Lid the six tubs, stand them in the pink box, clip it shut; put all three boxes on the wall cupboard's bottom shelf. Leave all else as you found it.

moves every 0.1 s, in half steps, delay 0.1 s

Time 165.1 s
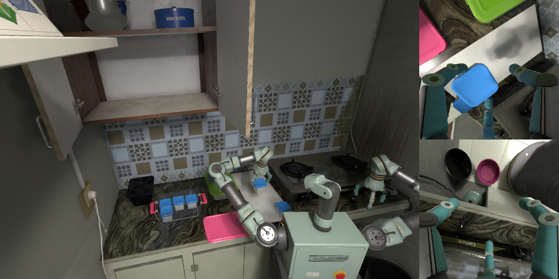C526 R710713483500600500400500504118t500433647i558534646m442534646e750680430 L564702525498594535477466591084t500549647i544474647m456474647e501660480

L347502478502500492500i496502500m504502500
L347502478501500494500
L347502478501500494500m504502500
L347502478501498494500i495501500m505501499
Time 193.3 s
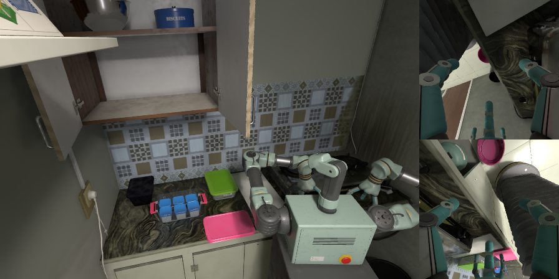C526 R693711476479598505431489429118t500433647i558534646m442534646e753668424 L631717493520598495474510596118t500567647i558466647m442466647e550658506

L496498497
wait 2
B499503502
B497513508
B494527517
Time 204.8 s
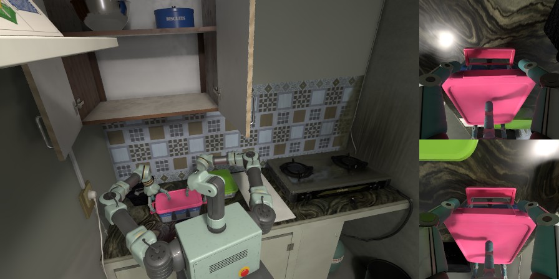C526 R472725520480598495473489404116t500433647i555533647m442534646e553658507 L412726506521598504432511573116t500567647i555467647m442466647e384664434

hold
R500494500496500499500 L500492498496500499500
R496492499492500498500 L502488500492500498500
R492492498490500498500 L508486502
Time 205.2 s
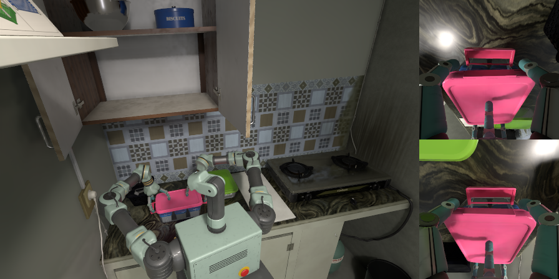C526 R472725520480598494473489405117t500433647i557533646m442534646e553658507 L412726506521598503432512572117t500567647i557466647m442466647e384664434

R487494495 L514490503
R485496495 L516494501
R487496495 L516498501
R491496494 L513496498
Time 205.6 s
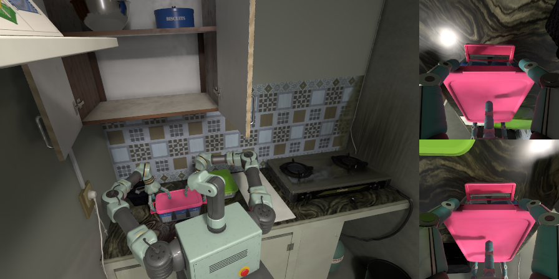C526 R471725520481598490472485405117t500433647i558533646m442534646e550658507 L414725506521598501432514572117t500567647i557466647m442466647e386663436

R495494495 L509494498
R497486495 L507488497
R499476496502500502500t500501499 L505478497t500499500
R499464494506500503500 L505466495504502501500
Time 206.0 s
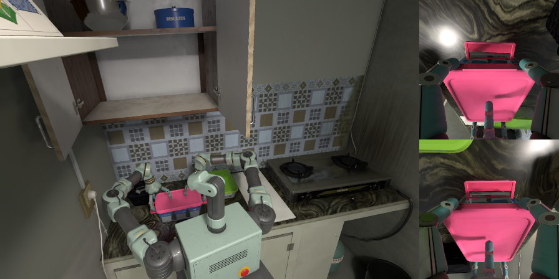C526 R470724520481598490472485405119t500432647i559532646m442534646e549658507 L414724506521598501432514572119t500568647i559468647m442466647e386663437

R500456490511500504500i499502500 L505456493510502502500i499498499
R500462490t500502500 L505462493i498498499
R500474492508500502500i498503500 Lt500498500
Rt500502501i498503501
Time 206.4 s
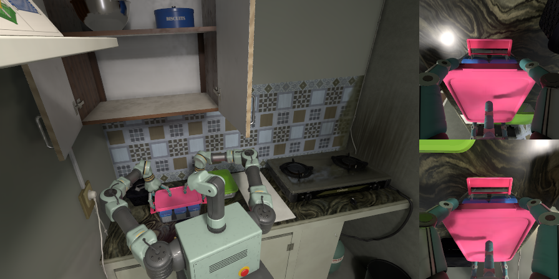C526 R470719519480598494472489405119t500432646i559532646m442534646e550655507 L415719506520598504432511573119t500568646i559467646m442466647e385660435

hold
Rt500502501
Ri497502500 Lt500498501i497498501
Lt500497501
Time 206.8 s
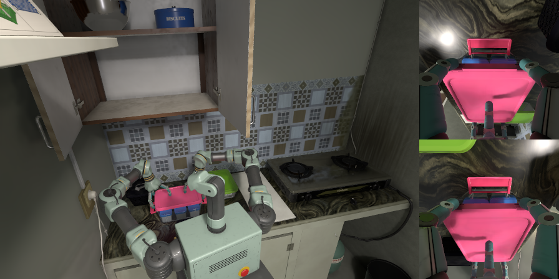C526 R470718519480598495472489405119t500433647i559534647m442534646e551654507 L414718506520598505432510573119t500568646i559467646m442466647e385660434

R497494493502500500500 L503498494502500498500i496498501
R493494484511500498500 L499506485509500496500
R488496477517498495500 L496516479518500493500
R486506477517498495500 L496526479t500498500
